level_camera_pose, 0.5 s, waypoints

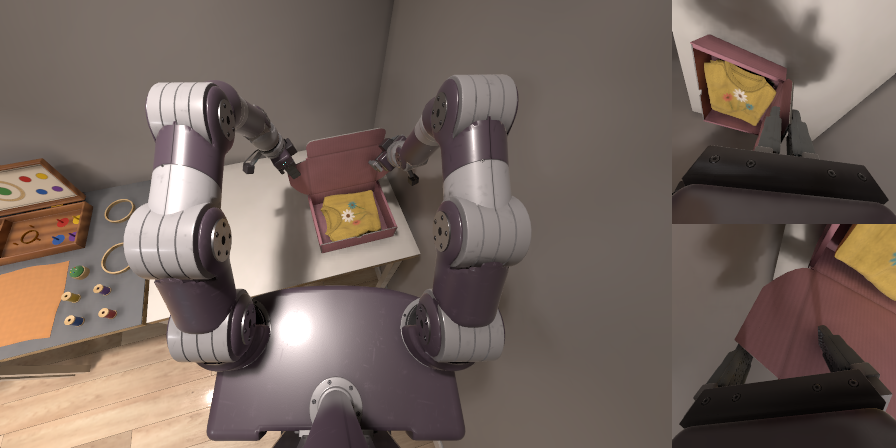R 155 639 598, -13 71 69, -70 43 -57, 91. L -130 641 525, 27 95 14, -46 0 89, 14. Base. Head 0 62. Camera 1647, 0 88 47, 100 0 0
R539660400487571569430543443091 L467660381527595514454500589014 B500500500 E500500

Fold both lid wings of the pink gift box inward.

R538659397486571569415527455090 L469660378521595523426500567014
